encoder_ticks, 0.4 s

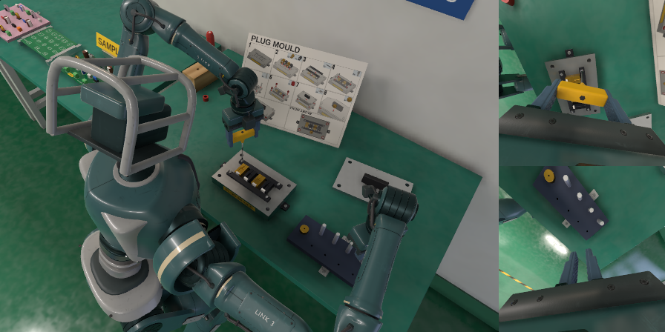R joints 130 76 -108 105 -75 109 -46, 381 -401 181, -1 0 -100, 97 -24 -1, 16. L joints 148 18 -129 112 -40 65 145, 363 73 160, 0 0 -100, 99 -12 0, 75. Torso joints 259. Base. Camera -48 -517 944, 37 49 -79, 82 -57 2
3528,2908,823,3237,1195,3284,1523,16,3732,2258,576,3326,1593,2785,3701,75,259,0,0,2048

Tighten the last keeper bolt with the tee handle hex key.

3528,2907,823,3236,1195,3283,1523,16,3726,2255,571,3334,1585,2770,3707,66,259,0,0,2048
